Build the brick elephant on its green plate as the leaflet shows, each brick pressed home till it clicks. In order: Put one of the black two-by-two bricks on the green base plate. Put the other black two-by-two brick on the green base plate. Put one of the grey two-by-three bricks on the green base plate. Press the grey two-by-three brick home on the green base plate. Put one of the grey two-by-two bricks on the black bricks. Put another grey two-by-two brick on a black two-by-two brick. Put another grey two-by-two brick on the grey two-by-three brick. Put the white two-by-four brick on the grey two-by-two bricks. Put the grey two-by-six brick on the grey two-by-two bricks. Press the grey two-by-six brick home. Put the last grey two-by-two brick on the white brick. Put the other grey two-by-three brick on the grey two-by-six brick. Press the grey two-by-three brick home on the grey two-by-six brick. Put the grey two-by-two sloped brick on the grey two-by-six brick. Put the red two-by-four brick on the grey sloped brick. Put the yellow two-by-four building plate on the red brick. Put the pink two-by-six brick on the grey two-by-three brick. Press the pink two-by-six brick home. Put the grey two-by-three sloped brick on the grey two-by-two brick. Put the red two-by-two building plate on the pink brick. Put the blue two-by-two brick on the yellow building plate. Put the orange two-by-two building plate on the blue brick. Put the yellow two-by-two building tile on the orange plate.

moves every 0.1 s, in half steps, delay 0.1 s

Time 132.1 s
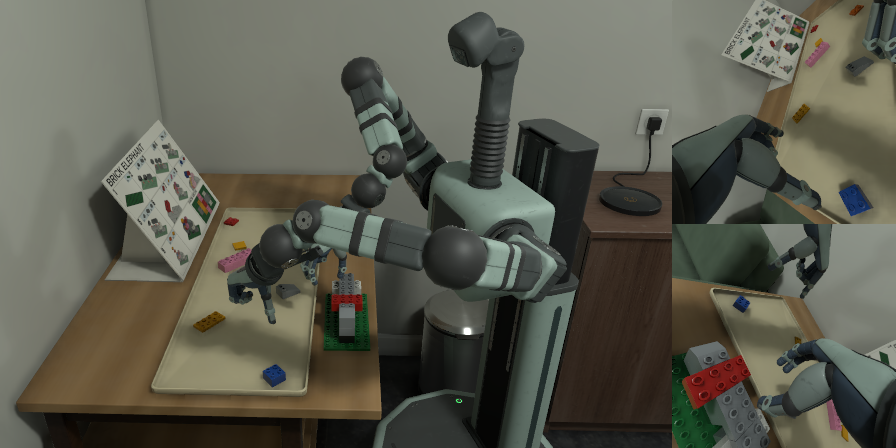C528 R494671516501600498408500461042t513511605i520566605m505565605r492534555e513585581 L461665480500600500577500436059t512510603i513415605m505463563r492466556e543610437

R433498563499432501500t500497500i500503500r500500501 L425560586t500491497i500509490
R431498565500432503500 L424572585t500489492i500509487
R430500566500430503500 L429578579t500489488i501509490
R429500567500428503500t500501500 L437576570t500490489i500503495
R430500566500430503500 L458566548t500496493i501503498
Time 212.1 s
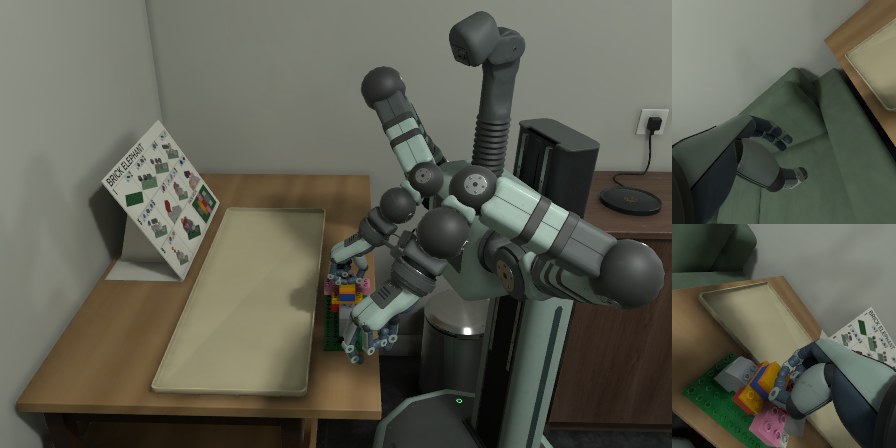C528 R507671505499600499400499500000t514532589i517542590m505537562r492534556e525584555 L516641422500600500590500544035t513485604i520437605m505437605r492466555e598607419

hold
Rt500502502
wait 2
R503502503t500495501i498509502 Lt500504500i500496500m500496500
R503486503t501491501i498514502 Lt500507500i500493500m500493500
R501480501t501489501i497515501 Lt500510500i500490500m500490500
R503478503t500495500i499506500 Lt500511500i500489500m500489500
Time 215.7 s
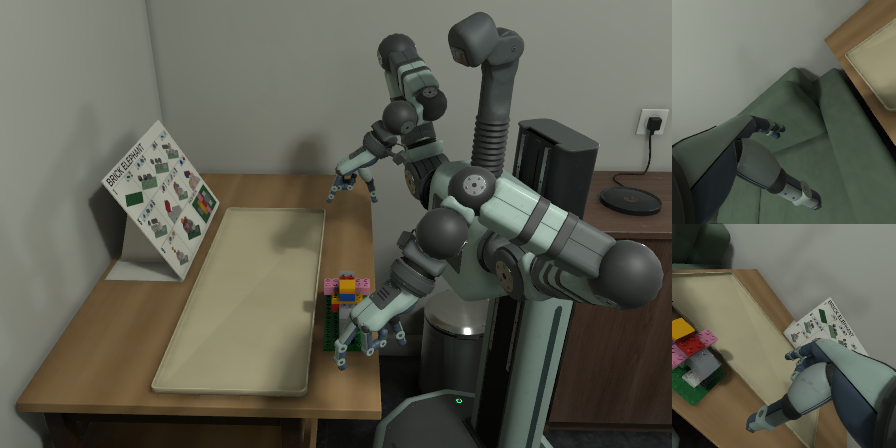C528 R509640542500600500400500500059t513490603i513587604m505537562r492534556e536577605 L515641422500600500590500544081t512511603i520411604m505410605r492466555e598607419

hold
hold
hold
hold
hold
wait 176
done
